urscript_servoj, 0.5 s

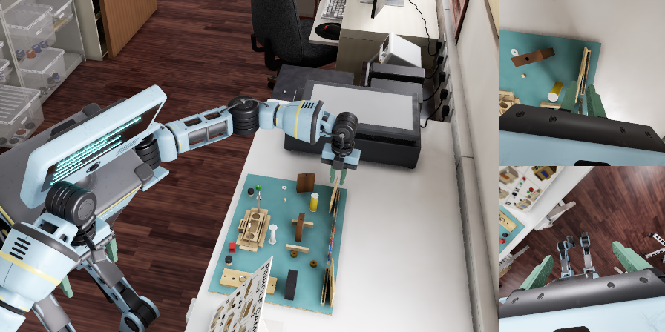R joints 140 31 -59 119 -55 115 -80, 340 -133 333, 0 0 -100, 0 -100 0, 110. L joints 129 74 -93 55 -90 92 -90, 486 691 110, 1 0 -100, 94 33 1, 19. Torso joints 301. Base. Camera 1047 -508 1257, -46 61 -65, 79 62 1
servoj([2.4476, 0.5482, -1.0219, 2.0810, -0.9630, 2.0136, -1.3972]) # right
rq_move(0) # right
servoj([2.2514, 1.2843, -1.6214, 0.9576, -1.5722, 1.6088, -1.5650]) # left
rq_move(210) # left
set_torso([0.301])
set_base([0.000, 0.000, 0.0000])

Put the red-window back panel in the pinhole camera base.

servoj([2.1758, 1.2952, -1.6282, 0.9670, -1.5448, 1.5321, -1.5430]) # left
set_base([0.000, 0.000, 0.0001])
